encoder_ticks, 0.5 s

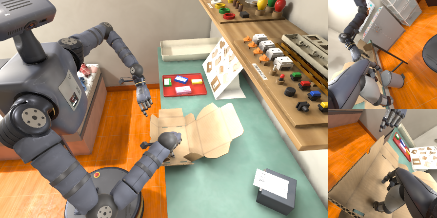R joints 37 31 -53 97 64 -62 -45, 492 -53 868, 19 -1 -98, 6 100 0, 37, tips 15 10 125, 15 82 126, 6 43 74, -10 40 66, -22 39 60. L joints 75 75 -111 124 97 -25 -64, 367 201 905, 26 -9 -96, 2 100 -8, 53, tips 15 -1 124, 15 -93 126, 6 -44 74, -10 -41 66, -21 -39 60. Torso joints 763. Base. Camera 449 -629 1664, 2 74 -68, 100 -6 -4
2468,2399,1441,3155,2775,1344,1539,37,15,10,125,15,82,126,6,43,74,-10,40,66,-22,39,60,2904,2903,786,3460,3151,1768,1316,53,15,-1,124,15,-93,126,6,-44,74,-10,-41,66,-21,-39,60,763,0,0,2048

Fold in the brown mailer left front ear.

2461,2390,1434,3121,2780,1359,1514,26,16,17,125,15,93,125,6,43,74,-10,40,65,-21,39,59,2948,2764,810,3311,3251,1687,1319,52,15,-1,124,15,-93,125,6,-44,74,-10,-41,66,-21,-39,59,762,0,0,2048
